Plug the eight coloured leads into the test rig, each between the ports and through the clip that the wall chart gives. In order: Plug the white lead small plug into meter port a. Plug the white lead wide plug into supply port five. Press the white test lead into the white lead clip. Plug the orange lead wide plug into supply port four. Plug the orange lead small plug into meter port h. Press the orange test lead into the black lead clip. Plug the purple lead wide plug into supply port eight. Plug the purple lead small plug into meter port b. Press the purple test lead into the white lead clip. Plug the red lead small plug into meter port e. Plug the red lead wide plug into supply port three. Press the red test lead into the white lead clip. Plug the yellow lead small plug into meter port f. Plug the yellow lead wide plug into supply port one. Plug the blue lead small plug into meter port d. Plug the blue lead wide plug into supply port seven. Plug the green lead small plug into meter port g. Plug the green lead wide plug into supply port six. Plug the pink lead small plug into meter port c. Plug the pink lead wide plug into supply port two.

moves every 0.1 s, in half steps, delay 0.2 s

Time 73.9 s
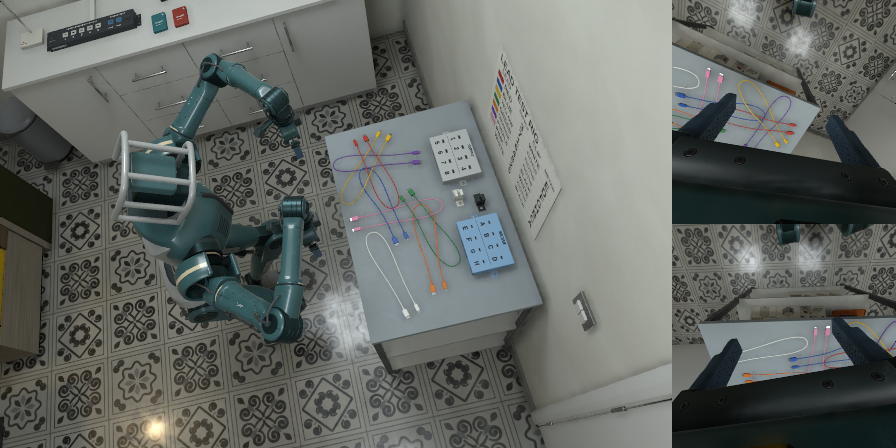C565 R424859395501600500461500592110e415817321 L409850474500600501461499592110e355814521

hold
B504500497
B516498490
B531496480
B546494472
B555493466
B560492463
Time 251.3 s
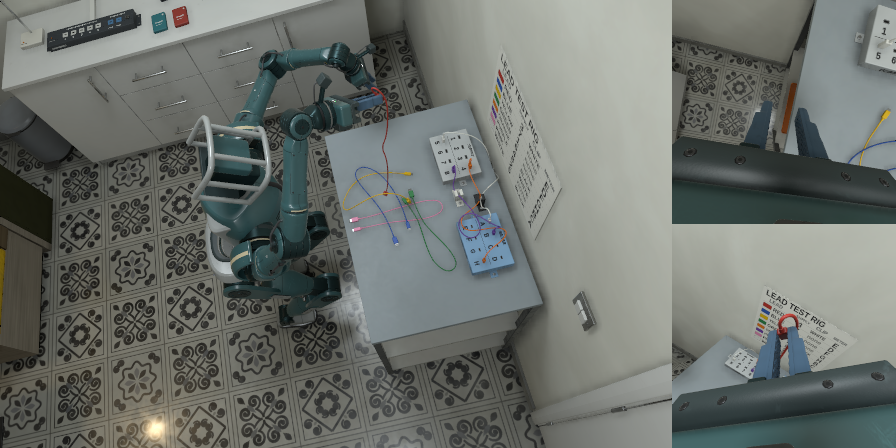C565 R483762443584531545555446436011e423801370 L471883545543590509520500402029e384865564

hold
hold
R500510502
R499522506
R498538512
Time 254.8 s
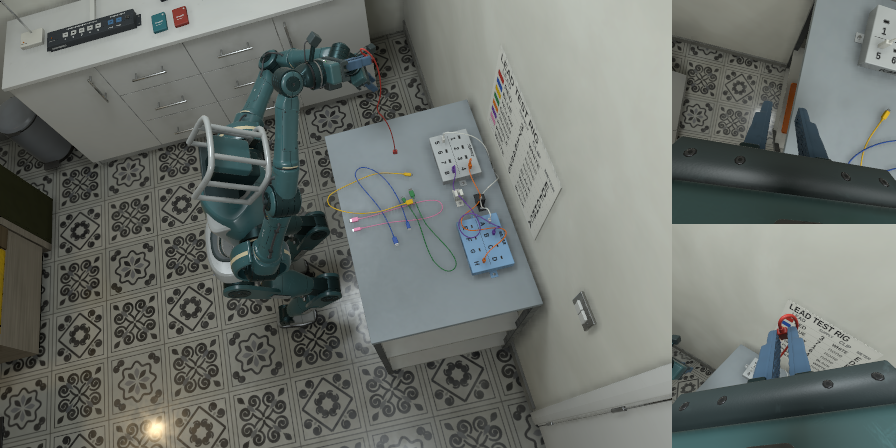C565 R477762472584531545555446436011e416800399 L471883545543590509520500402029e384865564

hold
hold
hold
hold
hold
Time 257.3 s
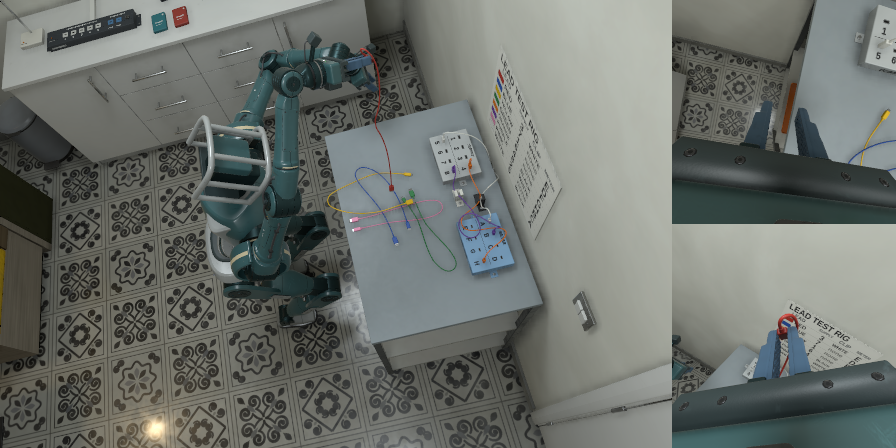C565 R477762472584531545555446436011e416800399 L471883545543590509520500402029e384865564

hold
hold
hold
hold
hold
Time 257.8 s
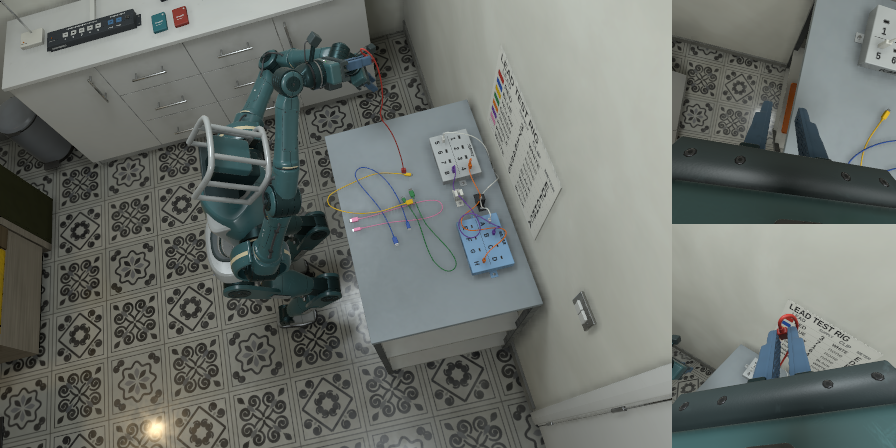C565 R477762472584531545555446436011e416800399 L471883545543590509520500402029e384865564

hold
hold
hold
hold
hold
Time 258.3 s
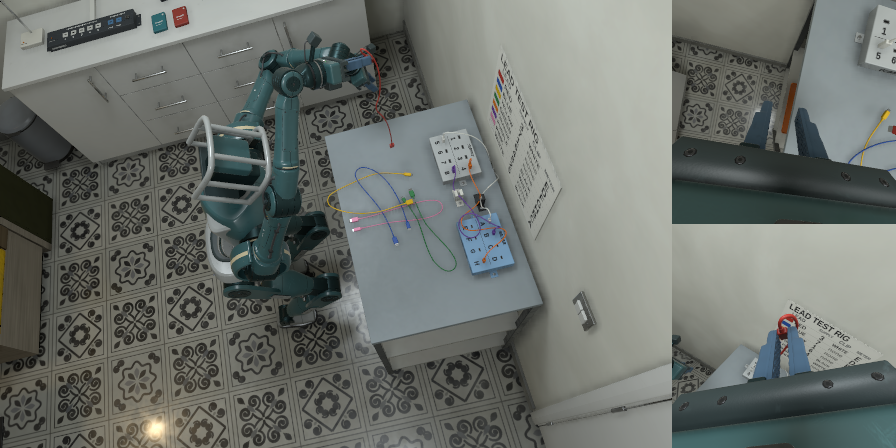C565 R477762472584531545555446436011e416800399 L471883545543590509520500402029e384865564

hold
hold
hold
hold
hold
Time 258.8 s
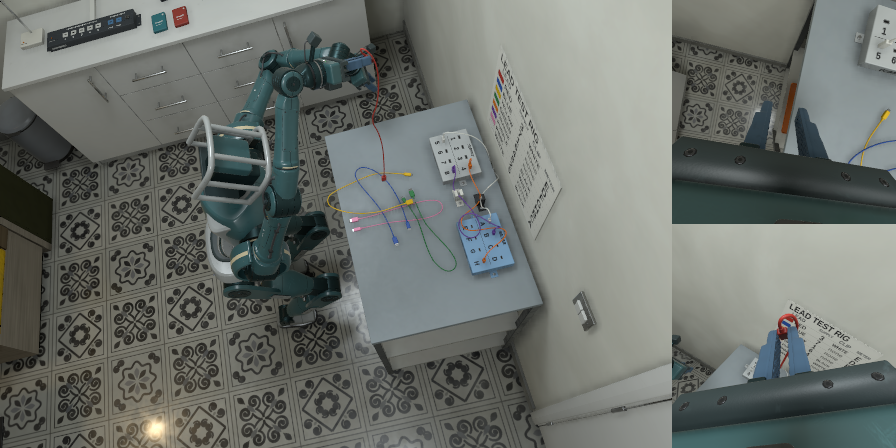C565 R477762472584531545555446436011e416800399 L471883545543590509520500402029e384865564

hold
hold
hold
hold
hold
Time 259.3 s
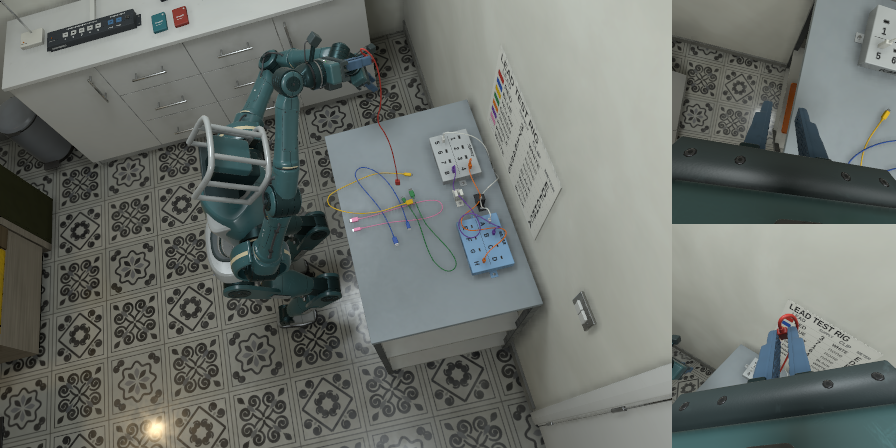C565 R477762472584531545555446436011e416800399 L471883545543590509520500402029e384865564

hold
hold
hold
hold
hold
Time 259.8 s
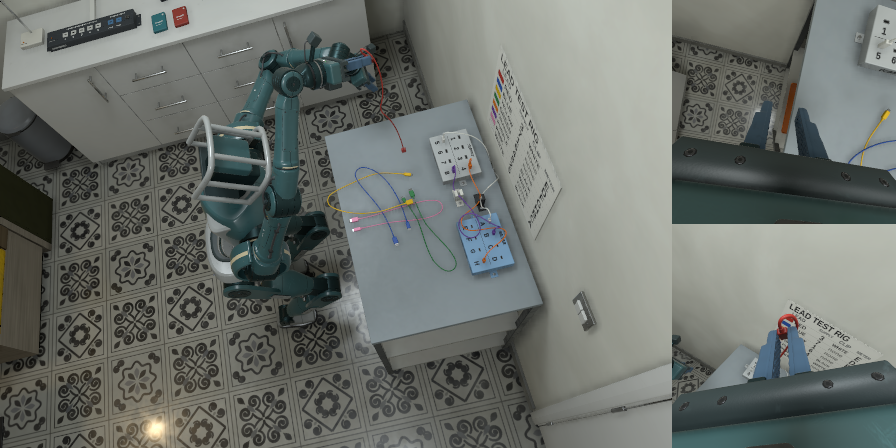C565 R477762472584531545555446436011e416800399 L471883545543590509520500402029e384865564

hold
hold
hold
hold
hold
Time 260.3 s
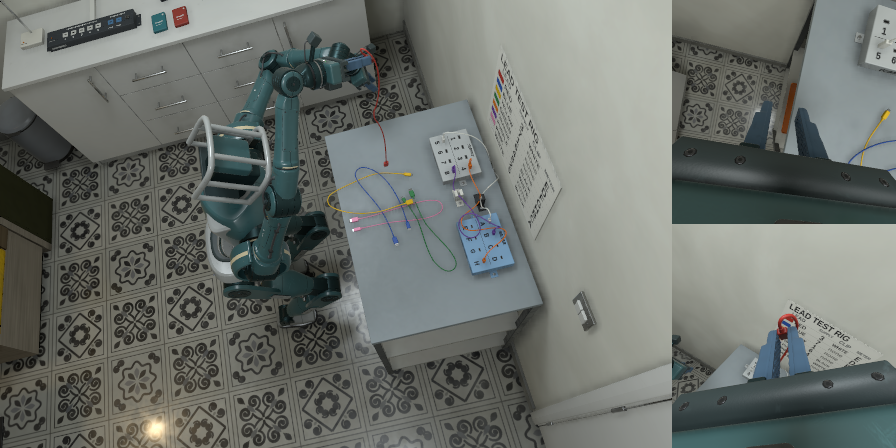C565 R477762472584531545555446436011e416800399 L471883545543590509520500402029e384865564

hold
hold
hold
hold
hold
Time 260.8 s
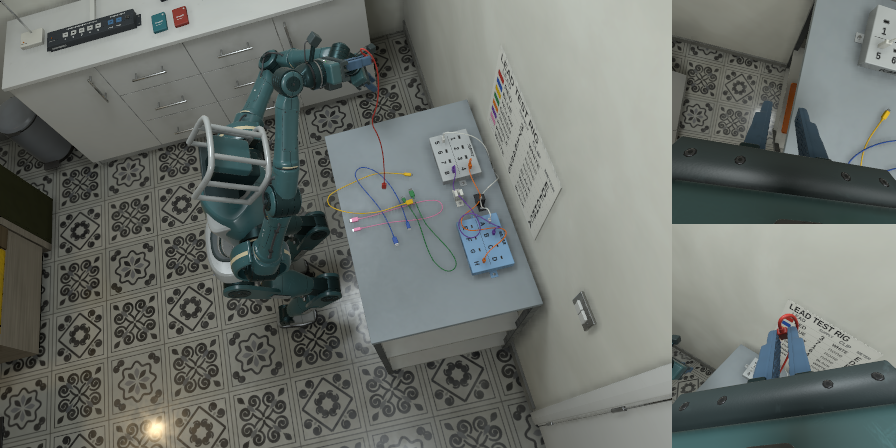C565 R477762472584531545555446436011e416800399 L471883545543590509520500402029e384865564

hold
hold
hold
hold
hold
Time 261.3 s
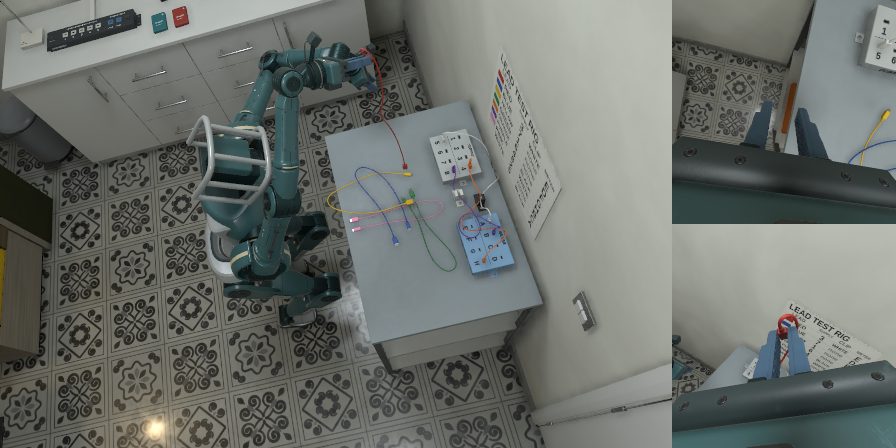C565 R477762472584531545555446436011e416800399 L471883545543590509520500402029e384865564

hold
hold
hold
hold
hold
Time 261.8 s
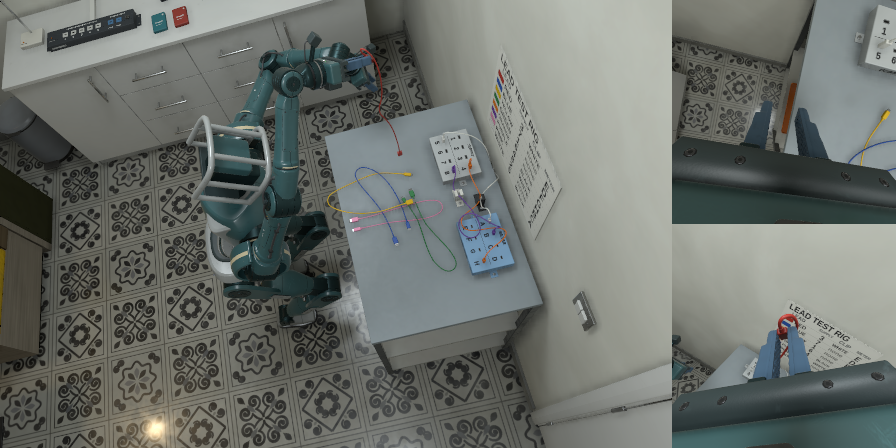C565 R477762472584531545555446436011e416800399 L471883545543590509520500402029e384865564

hold
hold
hold
hold
hold
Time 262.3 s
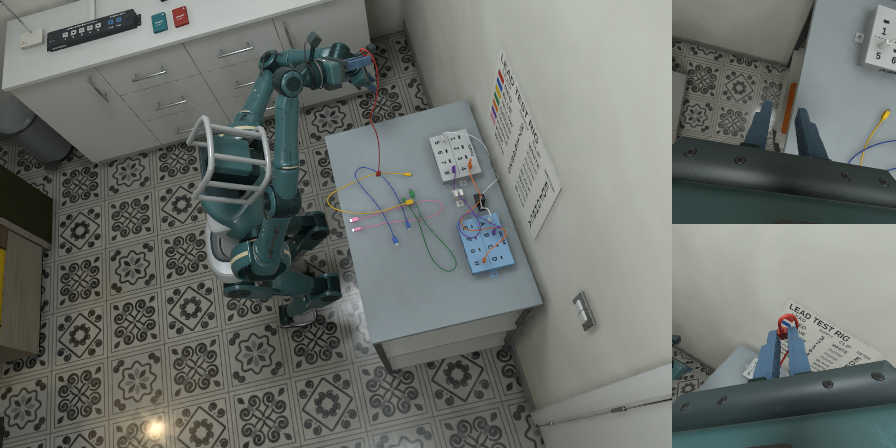C565 R477762472584531545555446436011e416800399 L471883545543590509520500402029e384865564

hold
hold
hold
hold
hold
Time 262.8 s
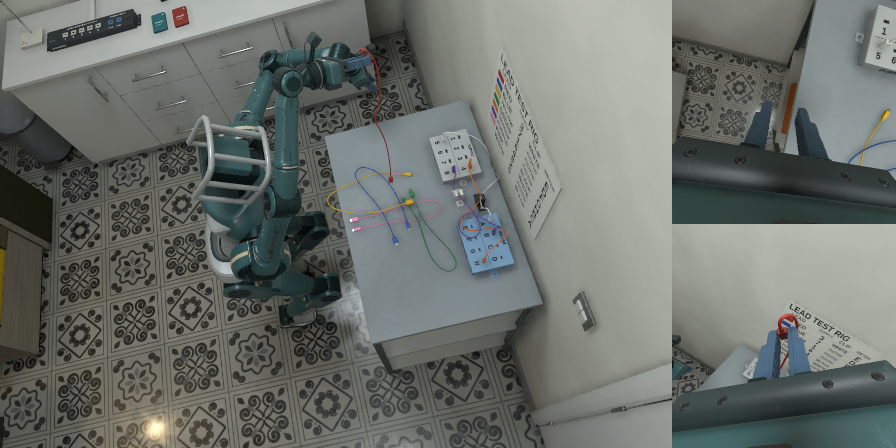C565 R477762472584531545555446436011e416800399 L471883545543590509520500402029e384865564

R499502485500502500500
R499502465500504502500
R497504434500506502500
R494506411500510502500
R491508384500512502500e502492390
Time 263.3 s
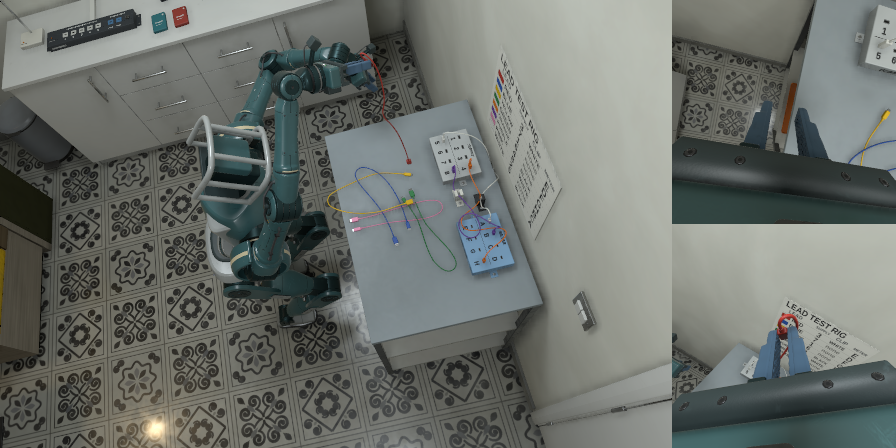C565 R477762468584532543554446435011e417799395 L471883545543590509520500402029e384865564

R490510369497514504500e495496385 Le496494501
R490510361497516504500e494504389
R491510362500516502500e493512396
R491510363500516502500e495522403
R492508362498516502500e502530413
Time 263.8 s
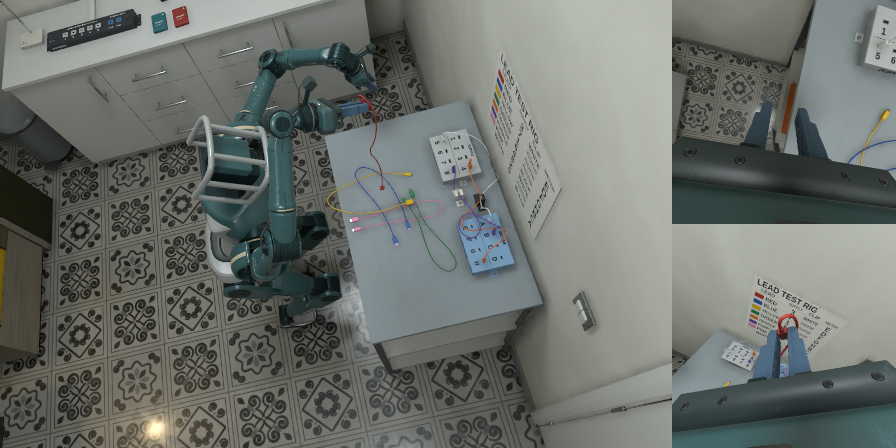C565 R474764436589533533546446429011e418798367 L471883545543590509520500402029e384864564

R490506361498516500500
R491508363500516500500
R489508365500516500500
R492510370500516500500
R493516384502514500500
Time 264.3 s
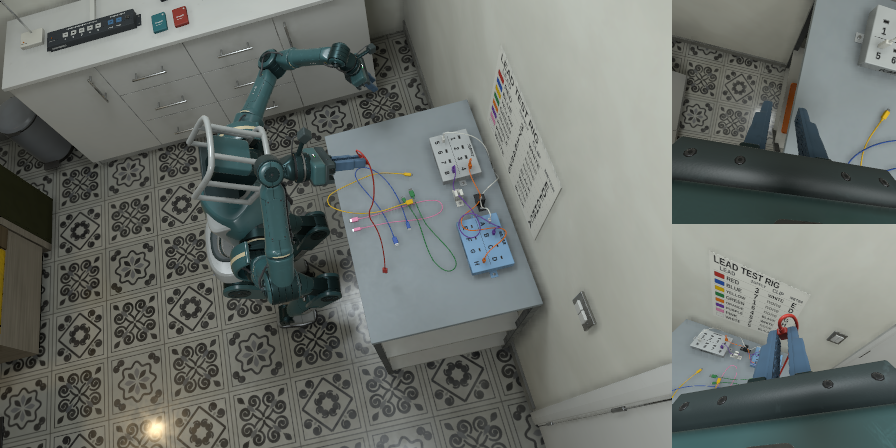C565 R472766400592533520536446424011e417806343 L471883545543590509520500402029e384864564

R494526407504510501500
R496536440505508503500
R499546467507506506500
R506552491509506508500
R515552505508504510500e503520484
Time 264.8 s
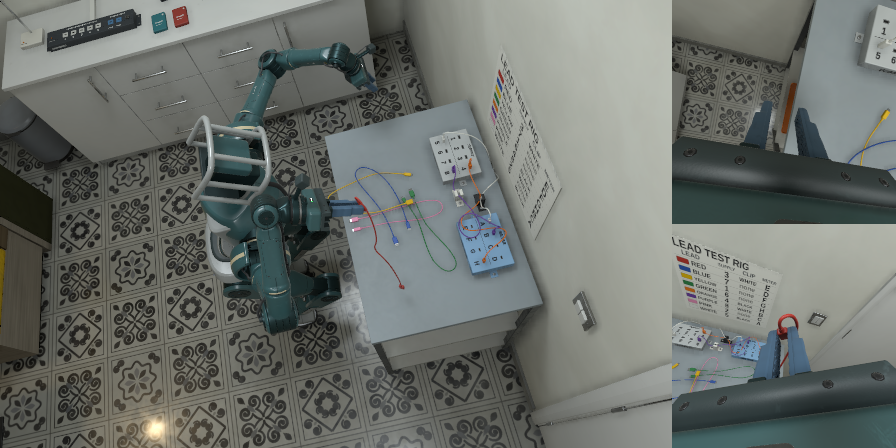C565 R470773376593533512529449419011e414816328 L471883545543590509520500402029e384864564

R531546519508502510500e509510496
R545540530510502510500
R567536540510504510500
R582530547511504508500
R593532556509502508500
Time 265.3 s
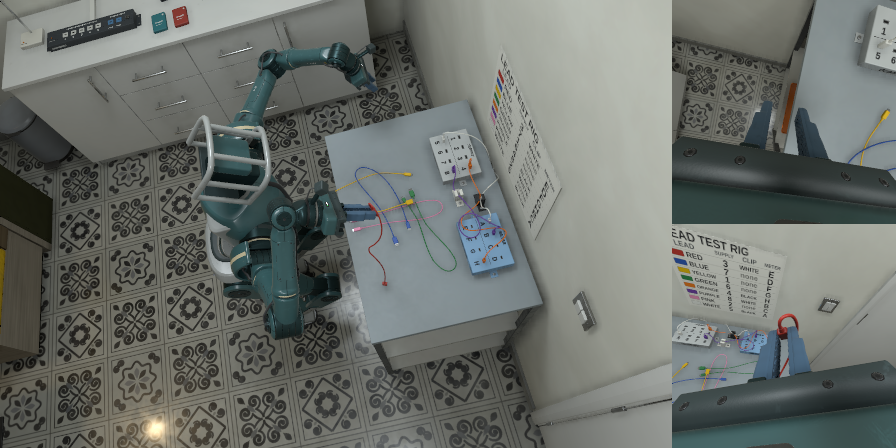C565 R478785380591540512530458414011e416820325 L471883545543590509520500402029e384864564

R597538556509502508500
R597552556509504508500e541500539
R589568553511504506500
R578586549511504506500
R565602544509504508500
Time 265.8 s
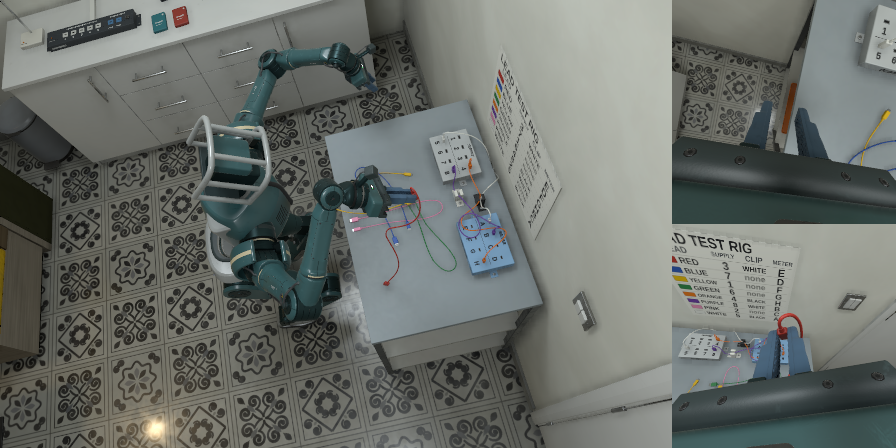C565 R502796394588546512530468410011e427819335 L471884545542590509520501402029e384864564

R550614545508504510500
R536618544508504510500
R524622544511504508500e524532501
R514624544511504508500
R505626544508504510500
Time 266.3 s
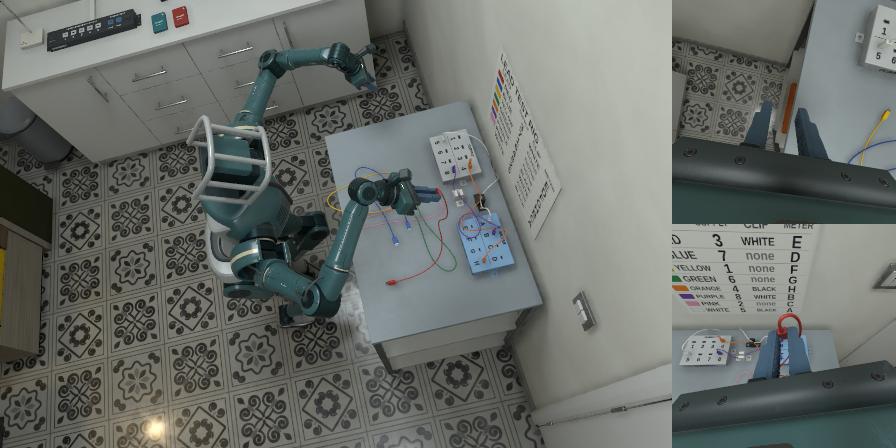C565 R517823406585552513528477407011e437827338 L471883545542590509520500402029e384864564

R501628545508504510500
R498630538508504510500
R498630532508504510500e525538507
R504630521508504510500e522538504
R511630515508504510500e523544507
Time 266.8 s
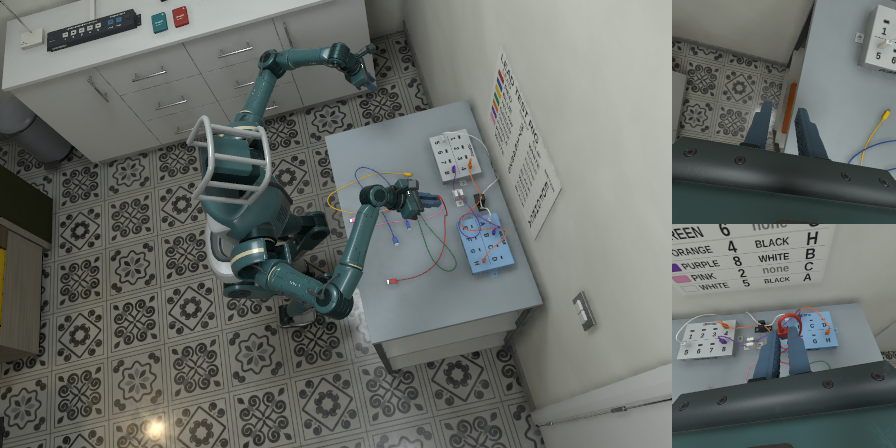C565 R518857416581557514525487404011e444836340 L471883545542590509520500402029e384865564

R529624506508506510500e525550509
R549614502509506508500e525552515
R572594498509504508500e525544526
R586578497507504507500
R588560500
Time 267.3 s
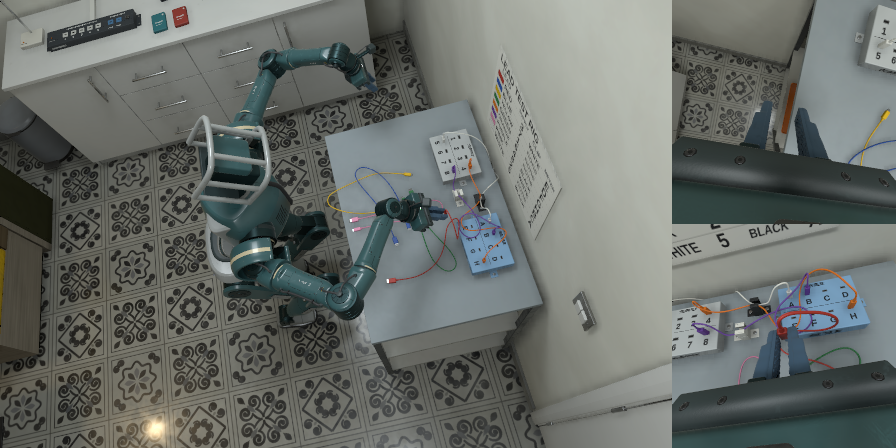C565 R526889419577562514521496402011e450848343 L471884545543590509520500402029e384864564

R578552500504502503500
R559542500
R539534500
R520524502
R510516502
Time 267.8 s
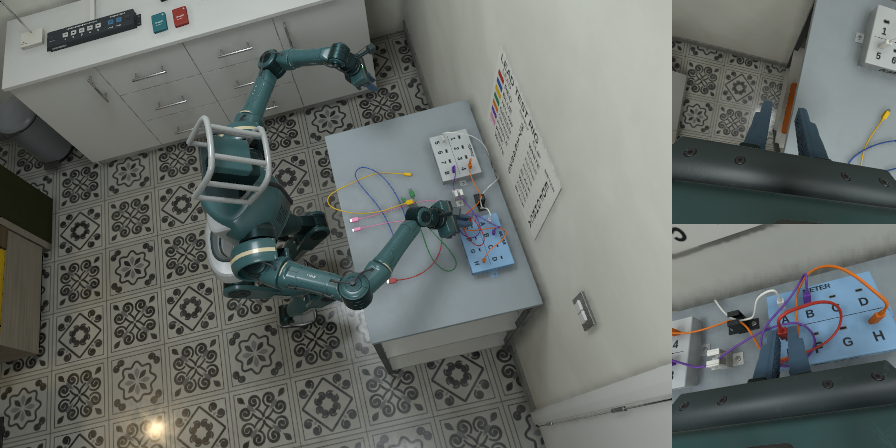C565 R545904419575565515520500402011e456857352 L471883545542590509520500402029e384865564

R504508501
hold
hold
hold
R496508499499500504500
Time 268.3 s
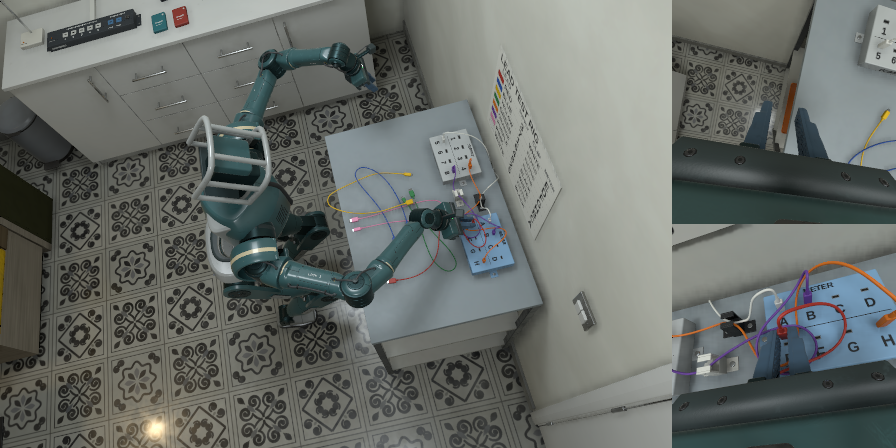C565 R547907419575564515520500402011e457860354 L471883545543590509520500402029e384865564

R494518501498500508500
R496518501
R500514500
R500512500
R502512500
R500516502
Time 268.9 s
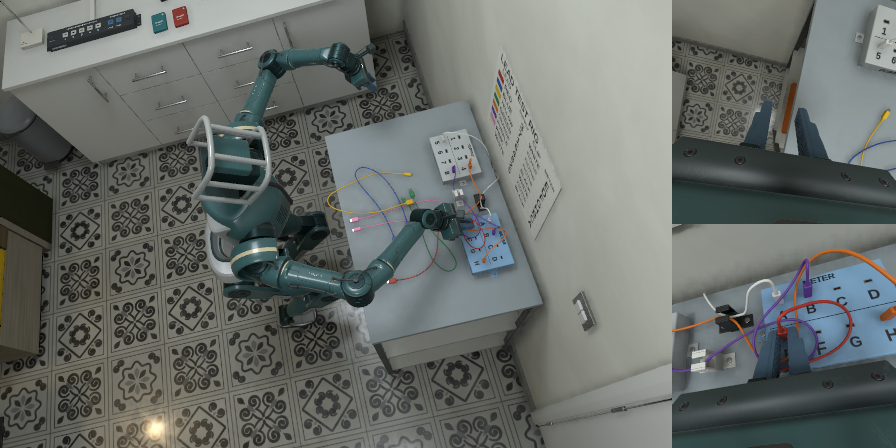C565 R546910419573567515520500402011e458861355 L471883545542590509520500402029e384865564

R500520500
R500526500e501502504
R500532500e503506507
hold
hold
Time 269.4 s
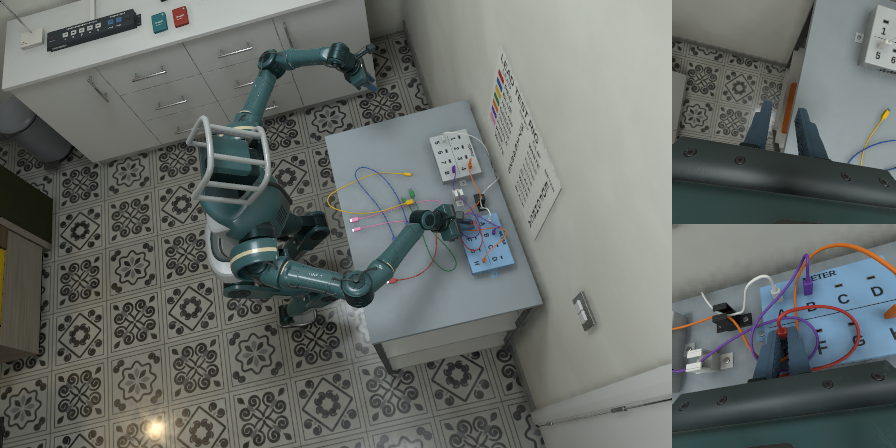C565 R546912419574566515520500402011e458861355 L471883545543590509520500402029e384865564

R498516498
R498510498
R500502500
R500494500
hold
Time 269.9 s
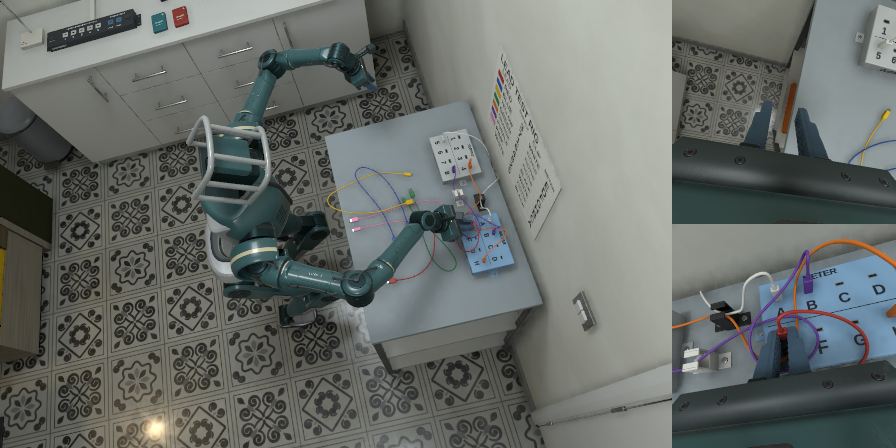C565 R546913419574566515520500402011e458862355 L471883545543590509520500402029e384865564

hold
hold
R500498500500500500500
hold
hold
hold
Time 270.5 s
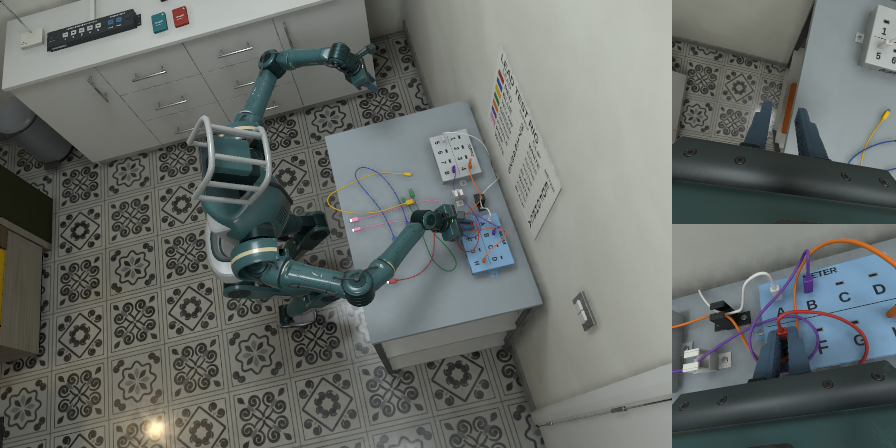C565 R546913420572568515520500402011e458861356 L471883545542590509520500402029e384865564

R500500500
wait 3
R500500500500500500510
R500498500500500500509
R498496500
hold
hold
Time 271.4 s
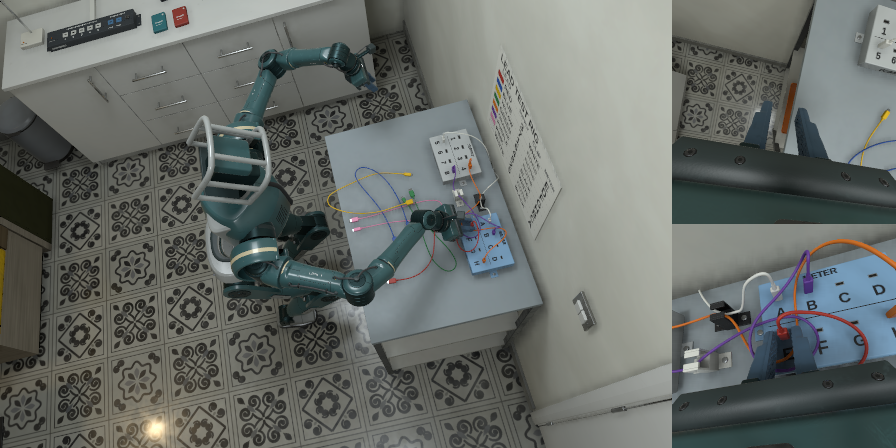C565 R546912420572567515520500402020e458861356 L471883545543590509520500402029e384865564

hold
R498500498
R493494496
R486484497
R476468497
R465456493
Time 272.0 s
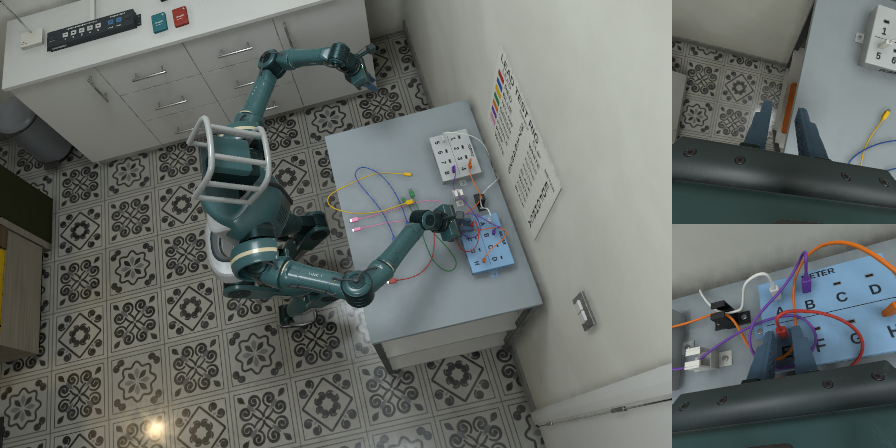C565 R545911419572567514520500402020e458861355 L471883545542590509520500402029e384865564

R453440490
R447434489500500500500
R445438489
R449450490e480472469
R459470492e484478478
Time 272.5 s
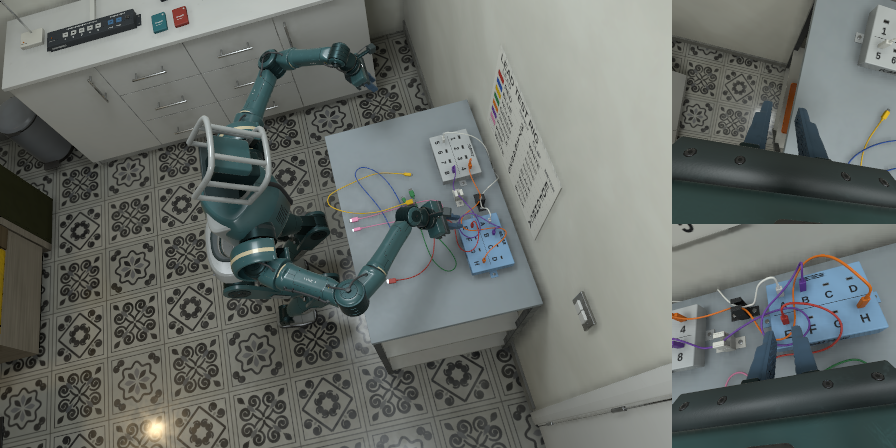C565 R534898417573567515520500402020e454855347 L471883545543590509520500402029e384865564

R469486494
R482498496
hold
hold
hold
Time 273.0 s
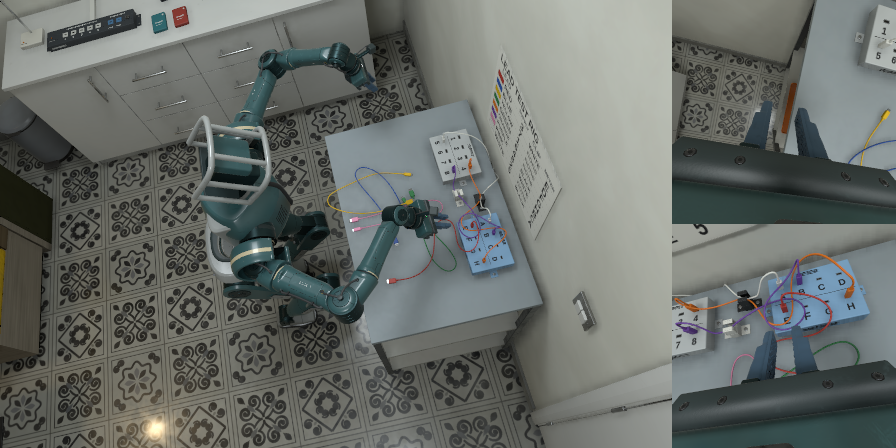C565 R526892415573567515520500402020e450850341 L471883545542590509520500402029e384865564

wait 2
B500497500
B500493500
B500489500
B500484500
B500480500
B500476500
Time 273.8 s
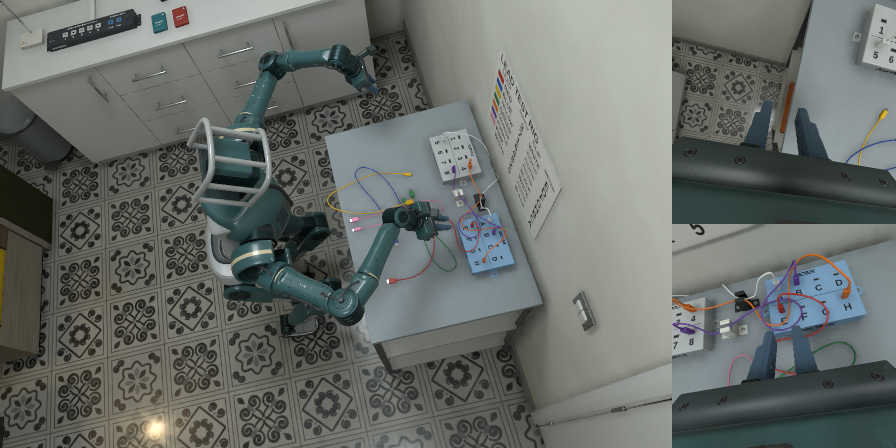C565 R527892413572567515520500402020e451850339 L472883543543590509520500402029e384865562

B500472500
B500469500
B500467499
B500464499
B500462500
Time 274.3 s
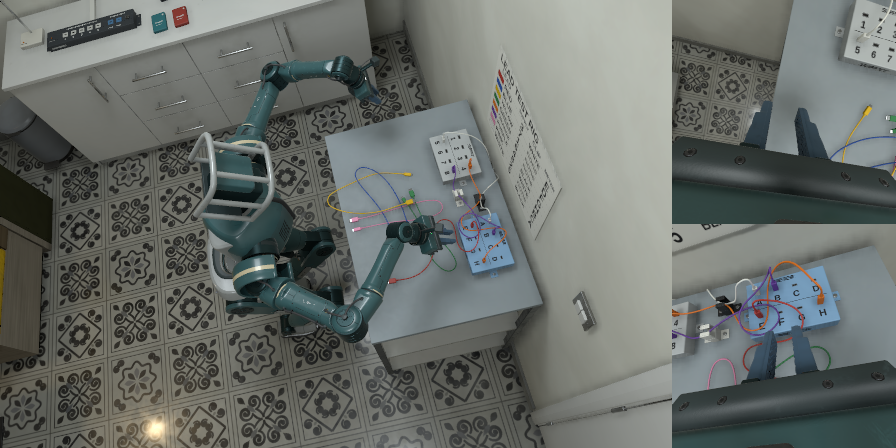C565 R529892400572567515520500402020e453850326 L474883530543590509520500402029e387865549

B499461500
B499461500
B500461500
B500461500
B500462499
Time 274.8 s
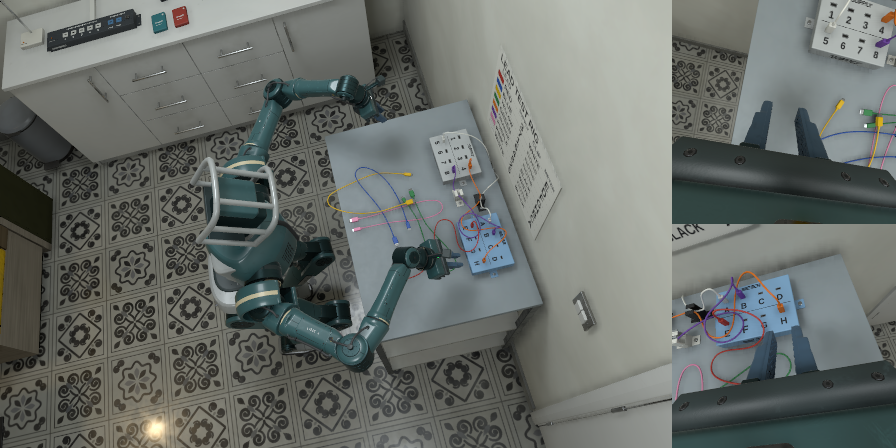C565 R533892381573567515520500402020e457850307 L478883511543590509520500402029e391865530

B500463499
B500465500
B500468500
B500471500
B500474500
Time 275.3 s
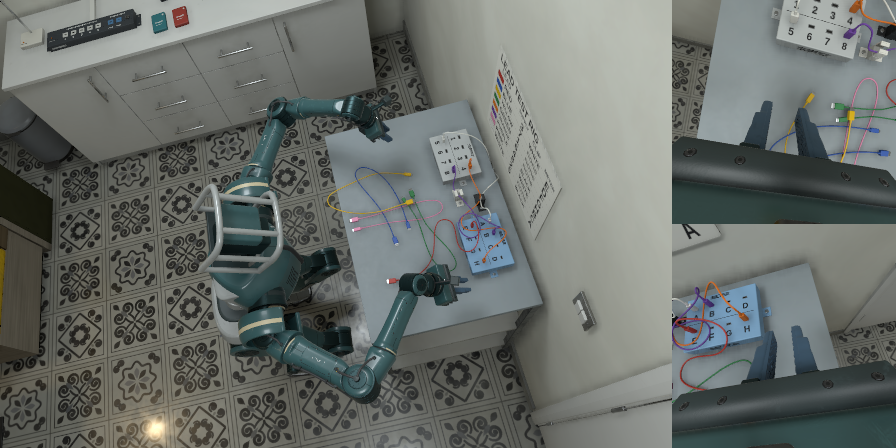C565 R537892361573567514519500402020e460850287 L482883491543590509520501402029e395865510

B500478500
B500482500
B500487500
B500491500
hold
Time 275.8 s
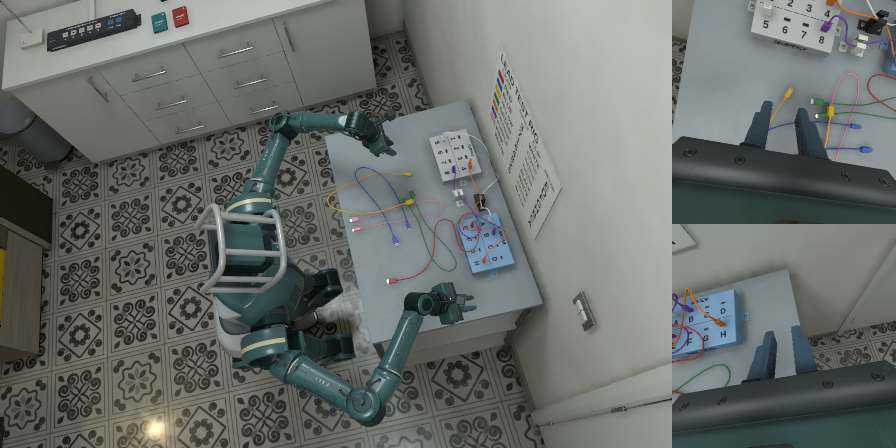C565 R539892349573567514519500402020e463850275 L485883479543590509520501402029e397865498

hold
hold
R492498488499500504505 L498504487499500504500
R483494472498500508500 L498506469500502510500
R469488449497500516500 L497512442500504518500
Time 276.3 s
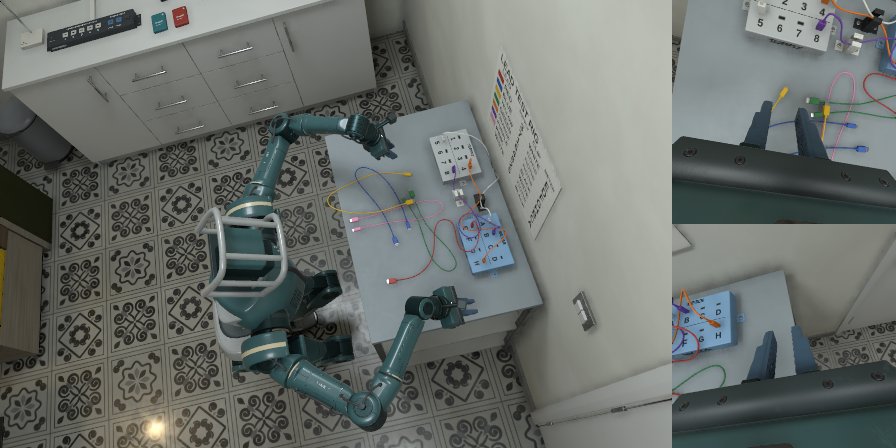C565 R540892347573567514519500402020e463850273 L485883477543590509520500402029e398865496

R457484428496500522500 L495516422499504526500
R447478408494500527500 L492522398499504535500
R439476398493500533500 L489524382498506540500e585472452
R440476402494500531500 L489526373497506544500e581446443
R447480416494500527500 L489524373497506544500e577430432
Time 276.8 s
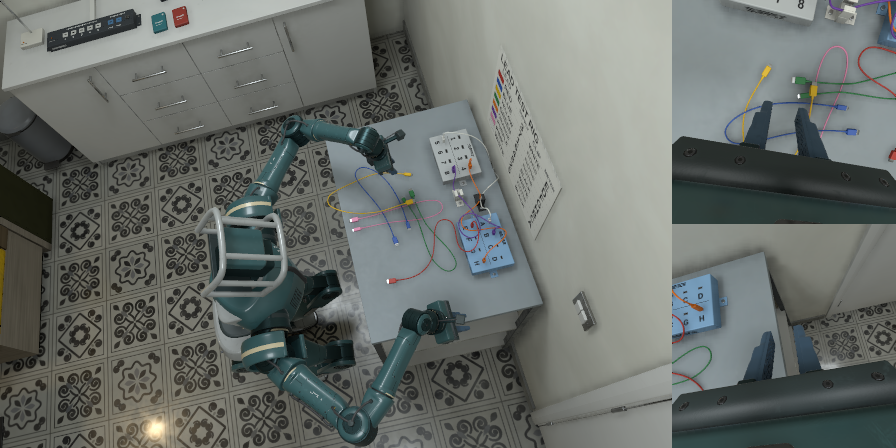C565 R531889332562578512519500402025e456849262 L484887461526596508517503402029e410863490

R464486438494500521500 L489524373496506542500e575434421
R478490459495500513500 L491522374496506542500e573448413
R488496479498500508500 L488522375495506544500e573462400
L488522375493506544500e571478392
L490522376494506542500e564490384
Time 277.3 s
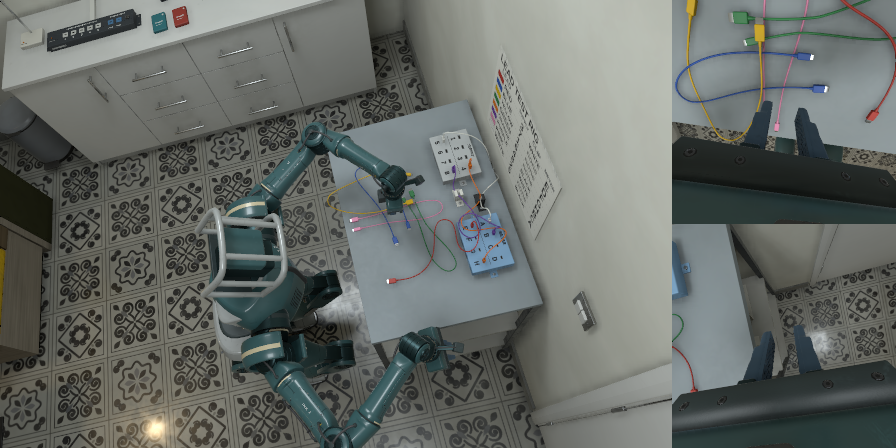C565 R519884313544589509520500402025e446849252 L482893428487599505510506401029e431849472

L490522376494506542500e557510381
L491526384493506537500e549528386
L492534398493504533500e538534391
L494544417494504527500e525538405
L495550434496502522500
